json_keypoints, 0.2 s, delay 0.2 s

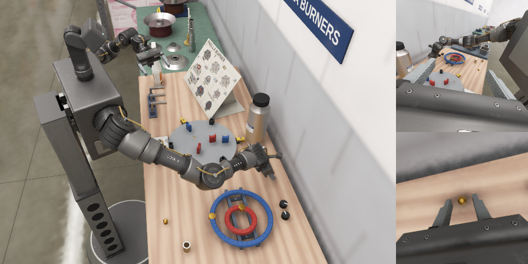R 698 -445 922, 47 -17 -87, -33 -94 0, 44. L 386 124 1301, 0 -99 -16, -100 1 -7, 110. Base. Camera -54 -1071 2138, 34 62 -71, 87 -49 -1
{"right": {"points": [641.0, -425.5, 1026.4, 708.1, -415.3, 922.5, 687.0, -475.4, 922.5]}, "left": {"points": [386.3, 242.5, 1320.5, 321.6, 124.7, 1296.8, 451.3, 123.3, 1305.8]}, "base": [0.0, 0.0, 0.000]}

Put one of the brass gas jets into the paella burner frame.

{"right": {"points": [644.2, -426.6, 1017.0, 711.6, -416.5, 913.3, 690.6, -476.6, 913.3]}, "left": {"points": [386.5, 242.4, 1320.4, 321.7, 124.6, 1296.7, 451.4, 123.3, 1305.8]}}
